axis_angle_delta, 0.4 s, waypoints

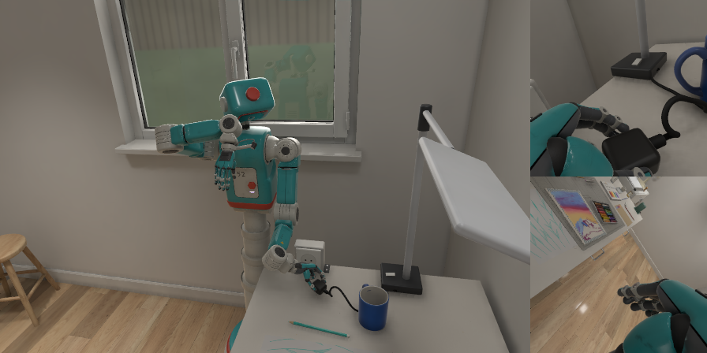R 299 29 375, 0 0 -100, 100 0 0, 63, tips 10 -8 81, 14 69 82, 3 70 83, -8 70 80, -19 69 68. L 313 288 48, 32 58 -75, 83 -55 -6, 30, tips 10 -9 82, 15 -49 83, 3 -49 83, -6 -26 38, -14 -27 35. Camera 1226 393 827, -88 -24 -41, -24 97 -6

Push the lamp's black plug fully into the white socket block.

right position: 0.0 0.0 0.0; rotation: -0.90 0.43 0.08 0.1
left position: -1.4 -1.2 1.9; rotation: -0.44 0.77 -0.45 26.0; gripper: 1.5; thumb: 0.4 -3.2 -1.2; index: -0.1 1.8 -0.5; middle: 0.0 1.6 -0.6; ring: 0.0 0.0 0.0; little: 0.0 0.0 0.0
